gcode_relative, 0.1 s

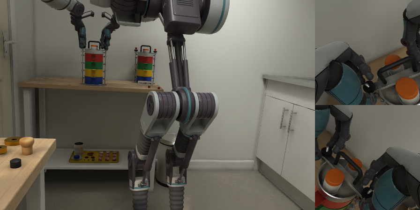R 680 224 1038, 4 9 -100, 97 22 5, 29, tips 21 33 153, 33 82 155, 8 83 154. L 700 371 1036, 3 -9 -100, -100 5 -4, 30, tips 22 -33 153, 34 -83 155, 9 -83 154. Base. Camera -1094 407 1023, 93 -30 -20, -29 -95 7

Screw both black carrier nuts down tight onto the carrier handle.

T1 G91 G1 X0.2 Y-0.3 Z0.1 A0.0 B0.1 C3.3 S29.0
T2 G91 G1 X0.0 Y0.0 Z0.0 A0.1 B0.1 C6.7 S30.4
